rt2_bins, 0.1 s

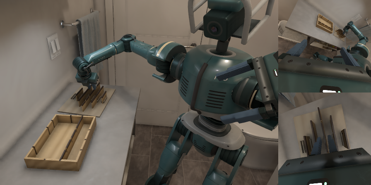R 216 -622 944, -40 -29 -87, -60 80 1, 21. L 314 156 1276, 27 -76 -59, -72 -57 41, 110. Base. Camera 725 300 1502, -60 -62 -50, -73 68 3

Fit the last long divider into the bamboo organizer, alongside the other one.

0 128 128 128 128 128 128 205 128 128 128 128 128 128 0 128 128 128
